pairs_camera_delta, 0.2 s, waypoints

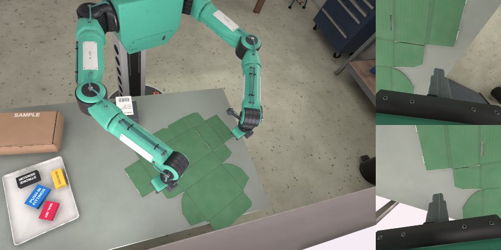R -107 251 916, -32 57 76, 74 -36 57, 0. L 249 56 1136, -3 42 91, 80 -54 27, 0. Base. Camera 1058, 17 -50 -85

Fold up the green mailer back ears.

R: position x=-6 y=+36 z=+61 rotation rx=+0.0 ry=+0.0 rz=-0.5 grip=+1 | L: position x=-14 y=+39 z=+60 grip=+1 | base forward=+0 left=-1 turn_left=+0.0
